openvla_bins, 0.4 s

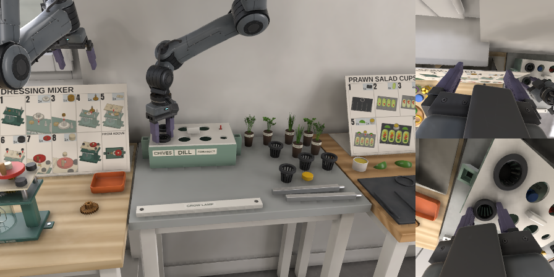R -155 -9 1163, -2 89 45, 71 -31 63, 51. L -431 -246 1121, -1 69 72, 100 1 1, 94. Base. Camera 617, 1 -89 -45

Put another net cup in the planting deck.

128 128 128 128 128 128 180 128 128 128 128 128 128 255 128 128 128
